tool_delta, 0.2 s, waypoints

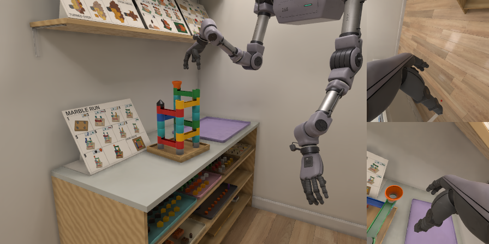R 49 47 1436, -1 100 -1, -62 0 78, 89, tips 15 -5 124, 25 99 126, 5 99 125, -11 40 66, -27 38 59. L 499 478 860, 53 84 -12, 64 -31 70, 96, tips 15 12 123, 26 -105 124, 5 -106 125, -16 -106 122, -40 -102 103. Base. Camera 1224, 0 24 97, 100 0 0

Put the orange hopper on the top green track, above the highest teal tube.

R485497494500499500501t500500500i500500500m500500500r500500499l500501500 L500500500500500500500 B500500500
